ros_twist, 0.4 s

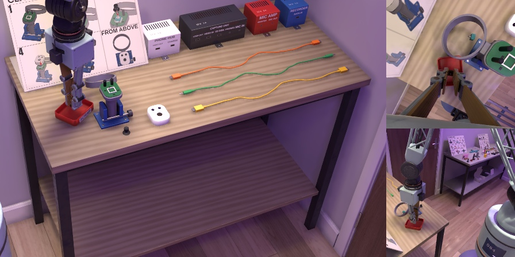R 388 -443 57, 0 0 -100, -92 -38 0, 16. Base. Camera -1044 -53 1342, 63 -36 -69, -43 -90 7

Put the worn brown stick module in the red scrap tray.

twist: {linear: {x: -0.001, y: -0.001, z: -0.053}, angular: {x: 0.00, y: 0.00, z: 0.00}}
gripper: {position: 0.000}
cmd_vel: {linear: {x: 0.000, y: 0.000}, angular: {z: 0.000}}
